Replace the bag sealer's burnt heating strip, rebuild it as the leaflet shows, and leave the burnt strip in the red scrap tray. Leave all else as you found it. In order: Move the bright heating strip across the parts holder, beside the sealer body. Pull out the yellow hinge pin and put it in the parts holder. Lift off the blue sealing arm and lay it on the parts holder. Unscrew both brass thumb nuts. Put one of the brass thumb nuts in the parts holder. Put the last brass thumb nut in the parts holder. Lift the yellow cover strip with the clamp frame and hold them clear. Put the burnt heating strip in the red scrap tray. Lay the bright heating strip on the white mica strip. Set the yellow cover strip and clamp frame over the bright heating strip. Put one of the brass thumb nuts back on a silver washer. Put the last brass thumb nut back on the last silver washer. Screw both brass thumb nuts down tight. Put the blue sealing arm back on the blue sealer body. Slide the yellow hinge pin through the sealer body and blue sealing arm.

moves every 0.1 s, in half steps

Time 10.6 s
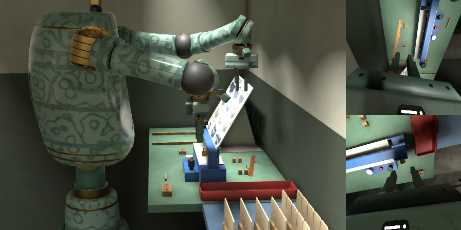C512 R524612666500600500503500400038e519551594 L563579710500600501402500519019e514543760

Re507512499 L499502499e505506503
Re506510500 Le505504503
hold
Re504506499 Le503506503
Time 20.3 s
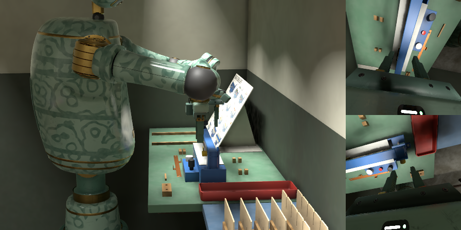C512 R524612666500600500503500400038e521554594 L533612710500600500400500496050e503568775

hold
R503514500500500500495 L499516501500502500494
R507530499500500500492 L499536501500502500490
R510544499 L499554501
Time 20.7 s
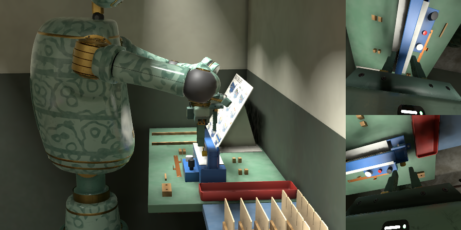C512 R525616666500600500503500400030e520555594 L533617710500600500400500497040e502571775

R510550499 L499562501e476546492
R506544500 L499554501e479542492
R503530500 L499536501e486528494
R500514500 L497518500
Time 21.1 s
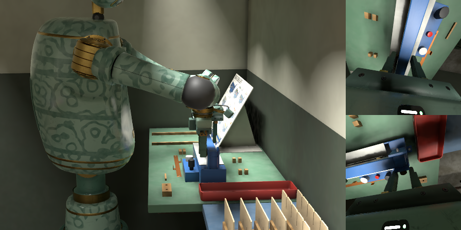C512 R527625666500600500503500400030e519560595 L533627710500600500400500497040e498579773

hold
hold
hold
R499500499500500500470 L500500500500500500460
hold
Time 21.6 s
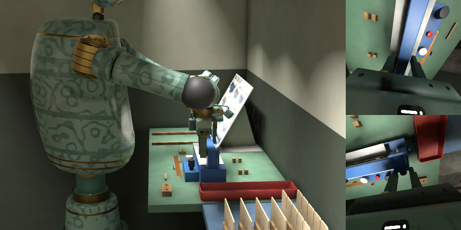C512 R527625666500600500503500400025e519561594 L533627710500600500400500497040e498579773

hold
hold
hold
hold
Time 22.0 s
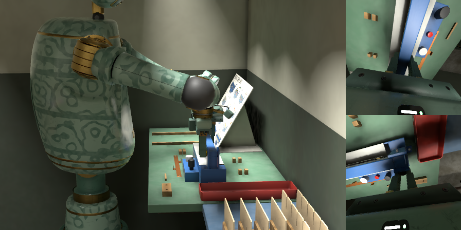C512 R527625666500600500503500400016e519561594 L533627710500600500400500497025e498579773

hold
hold
R484500501
R467500500
R455498498
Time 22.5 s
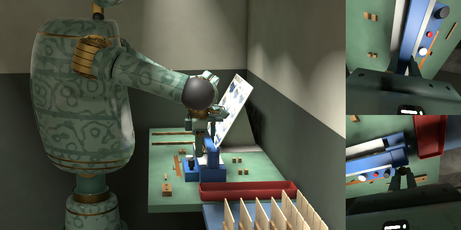C512 R523625666500600500503500400016e519561594 L533627710500600500400500497025e498579773

R449500497
R448504496
R449512494 L500496500
R454542490e484538491 L500480500
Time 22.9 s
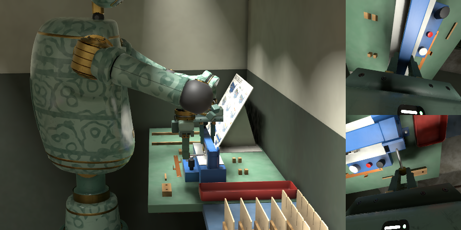C512 R512627665500600500503500400016e518563593 L533627710500600500400500497025e498579773

R462572488 L500462500
R472582490 L504448499
R483576493 L518444500
R490558498e493516504 L554464503
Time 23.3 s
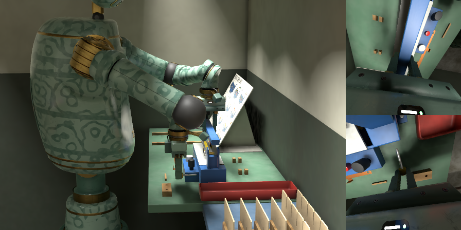C512 R507644663499600500503500400016e513573593 L536617710500600500400500497025e501572774

R494538500e498506504 L588490505
R499518499e499504499 L607506506
Re499502496 L604520506
L579548504
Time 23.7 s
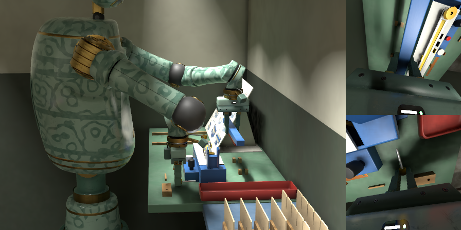C512 R506648663500600500503500400016e513574593 L557620711499600500400499497025e507572764

L554574503
L527584503
L507576502
L499560501
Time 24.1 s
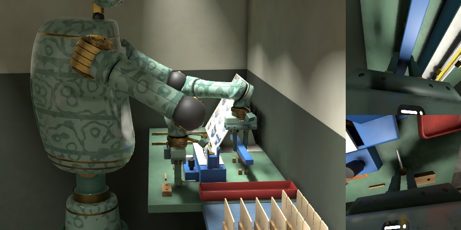C512 R506648663500600500503500400016e513574593 L563637711499600500400499497025e506579756

L499540501
L497520500
R500500500
hold
hold
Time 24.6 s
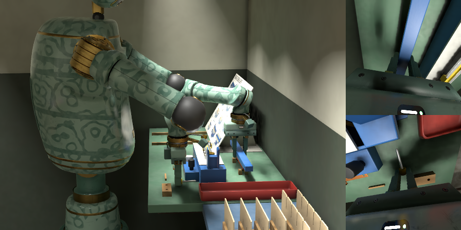C512 R506648663500600500503500400016e513574593 L562641711500600500400500497025e505581755

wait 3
L500500500
L500504500
L499506499
L497508500
